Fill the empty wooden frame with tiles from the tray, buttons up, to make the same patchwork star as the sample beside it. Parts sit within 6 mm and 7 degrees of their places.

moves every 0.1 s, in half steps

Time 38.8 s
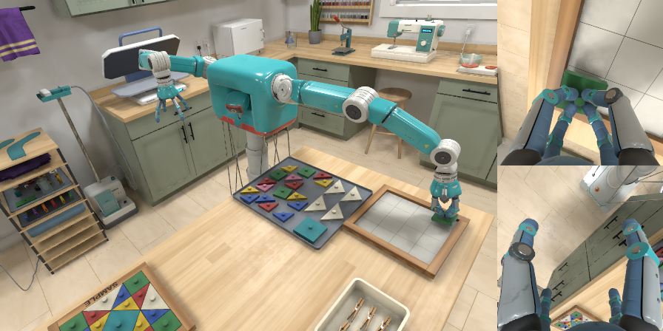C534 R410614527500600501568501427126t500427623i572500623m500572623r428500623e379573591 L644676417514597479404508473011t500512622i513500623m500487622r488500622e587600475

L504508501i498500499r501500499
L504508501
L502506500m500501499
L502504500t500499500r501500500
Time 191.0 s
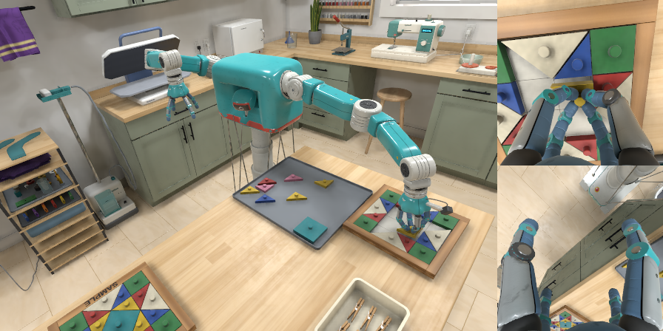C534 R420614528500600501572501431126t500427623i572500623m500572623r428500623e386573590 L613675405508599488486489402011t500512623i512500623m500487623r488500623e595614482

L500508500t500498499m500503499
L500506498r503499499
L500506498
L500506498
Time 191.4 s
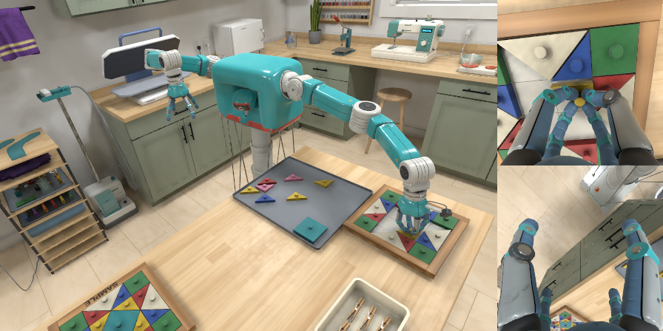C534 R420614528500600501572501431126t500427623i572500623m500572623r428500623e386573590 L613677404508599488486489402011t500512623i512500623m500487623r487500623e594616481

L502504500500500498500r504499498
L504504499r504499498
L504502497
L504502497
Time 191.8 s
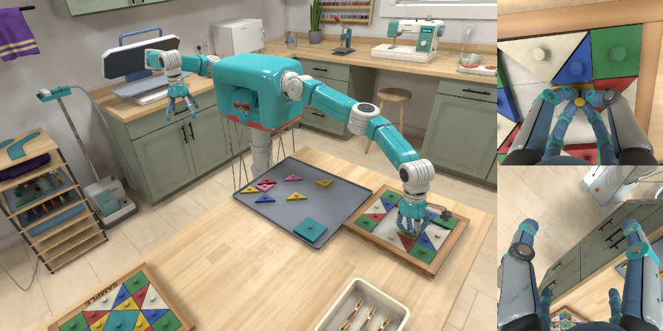C534 R420614528500600501572501431126t500427623i572500623m500572623r428500623e386573590 L613679404509599488486489402011t500512623i512500623m500487623r488500623e592617480

L502504500
L500506500
L500510500r502499499
L500514500
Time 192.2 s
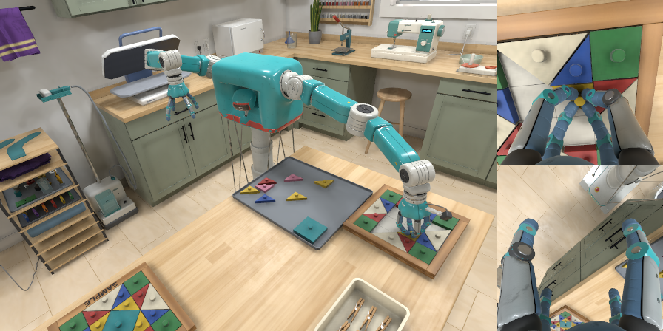C534 R420614529500600501572501431126t500427623i572500623m500572623r428500623e386573590 L613679404509599488486489402011t500512623i513500623m500487623r488500622e591617480

L502498502
hold
hold
hold
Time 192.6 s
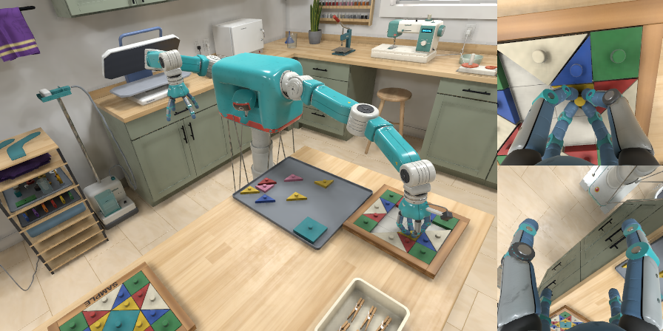C534 R420614528500600501572501431126t500427623i572500623m500572623r428500623e386573590 L613679404509599488486489402011t500512623i513500623m500487623r487500622e591617480

hold
hold
Lt500499500i498500500m500501500r501500500
Lt500499500i499500500m500500501r501500500
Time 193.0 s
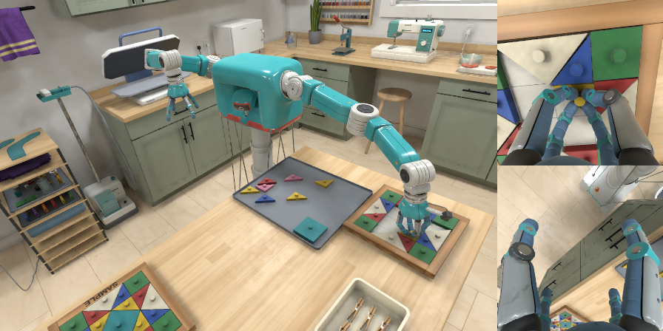C534 R420614528500600501572501431126t500427623i572500623m500572623r428500623e386573590 L613679404509599488486489402011t500512623i513500623m500487623r487500622e591617480

Lt500502500i502500500m500498500r498500500
Lt500503500i503500500m500497500r497500500
Lt500504500i504500500m500495500r495500500
Lt500506500i506500500m500493500r493500500
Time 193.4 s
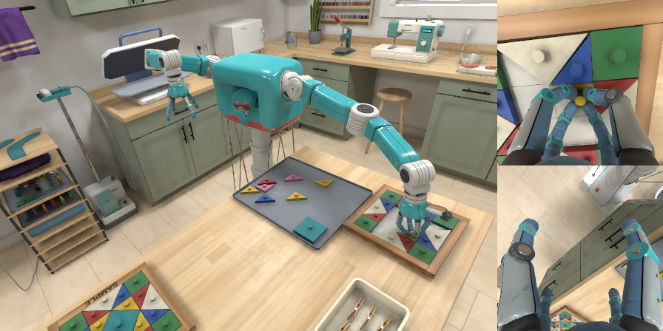C534 R420614528500600501572501431126t500427623i572500623m500572623r428500623e386573590 L613679404509599488486489402015t500515623i515500623m500486622r486500622e591617480

Lm500492501r493500501
Lm500495501r493500501
Lm500499501r493500502
Lm500501500
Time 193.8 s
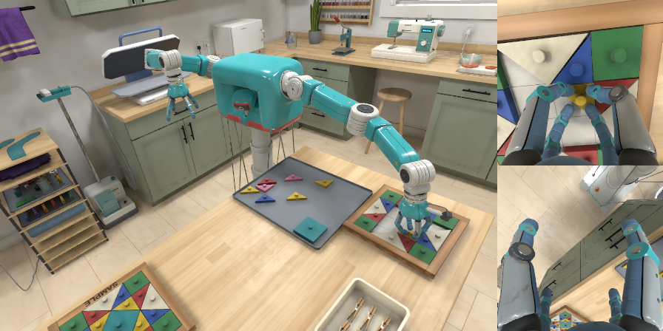C534 R420614528500600501572501431126t500427623i572500623m500572623r428500623e386573590 L613679404509599488486489402027t500520623i520500623m500479623r481500622e592617480

Lr494500502
L500498502r494500502
L500496502
L500492500
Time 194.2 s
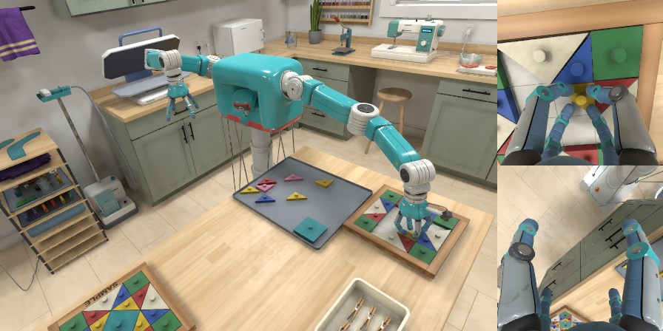C534 R420614528500600501572501431126t500427623i572500623m500572623r428500623e386573590 L613679404509599488486489402026t500520623i520500623m500480623r478500623e592617480

L500484500
L502474500r500500501
L495464509500498502500r504500500
L477460522500496502500r505500499
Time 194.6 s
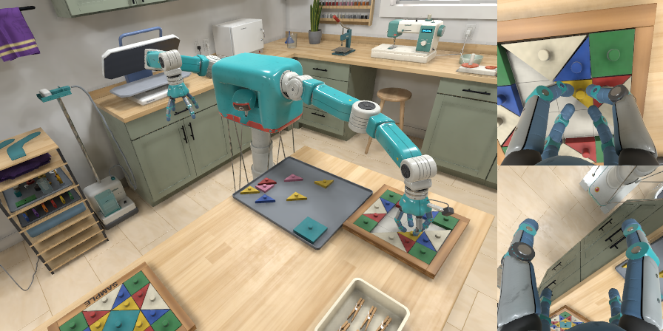C534 R420614528500600501572501431126t500427623i572500623m500572623r428500623e386573590 L613674404508599488487489401026t500520623i520500623m500480623r476500624e594614481

L459462535500494502500
L443470548501494504500
L430480558503494504500
L421490564503494504500r501500500e528444534
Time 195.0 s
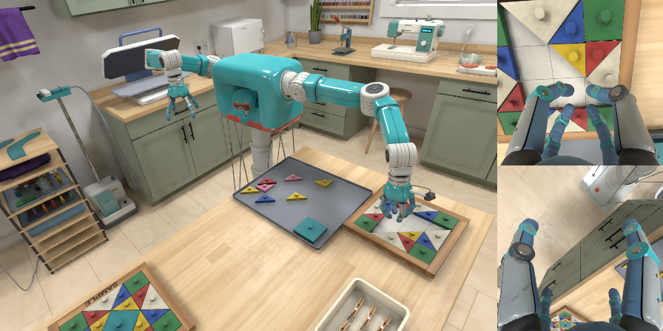C534 R421614528500600501572501431126t500427623i572500623m500572623r428500623e386573590 L600668414508599489491490401026t500520623i520500623m500480623r480500623e604601490

L418496566503494504500e523464531
L418498568503492504500e523484531
L418498568503492504500e520498525
L416498568503494504500e513498516
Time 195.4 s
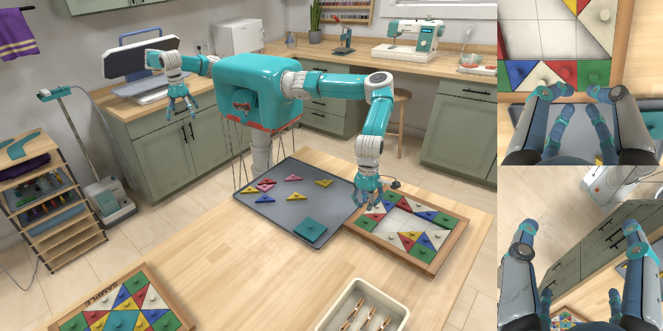C534 R421614528500600501572501431126t500427623i572500623m500572623r428500623e386573590 L582667429507599491496491400026t500520623i520500623m500480623r480500623e609596497

L414498567503494506500
L416498568503492506500
L416498568503492504500
L416498566505494503500
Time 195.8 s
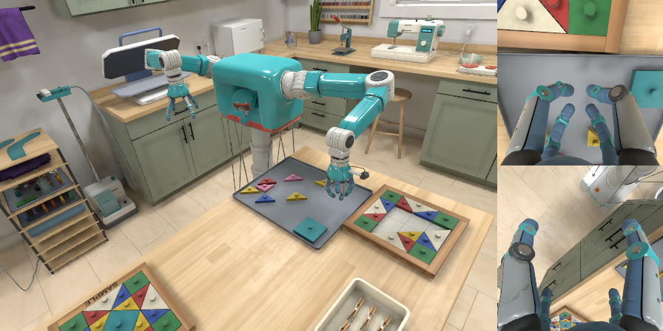C534 R421614528500600501572501431126t500427623i572500623m500572623r428500623e386573590 L563668444505600493502493400026t500520623i520500623m500480623r480500623e610595497

L414498567505494503500
L414498567503492504500e465460471
L416498566503492504500
L416498568503494504500
